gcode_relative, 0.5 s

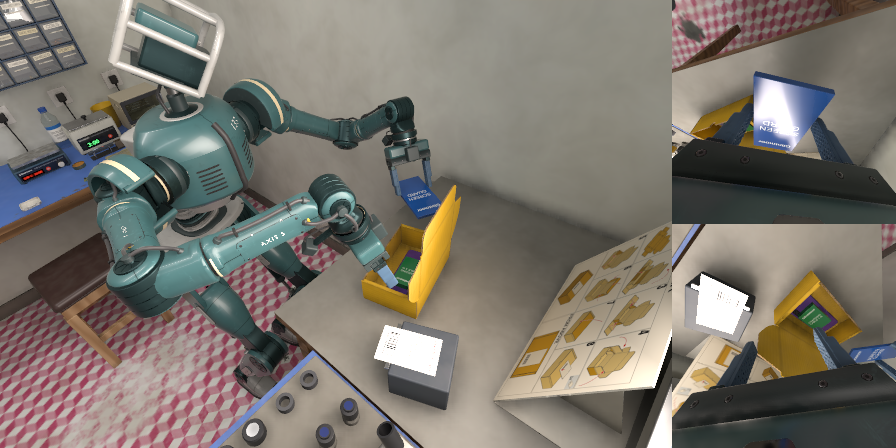R 562 -92 190, 22 28 -93, -78 63 0, 80. L 499 274 114, 30 -29 -91, 71 71 1, 81. Base. Camera 784 -533 729, -44 62 -65, 87 48 -12

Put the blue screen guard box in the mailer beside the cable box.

T1 G91 G1 X55.6 Y-15.4 Z12.5 A1.2 B-0.4 C12.6 S73.7
T2 G91 G1 X-0.6 Y-75.6 Z7.7 A0.1 B0.2 C-20.5 S78.8
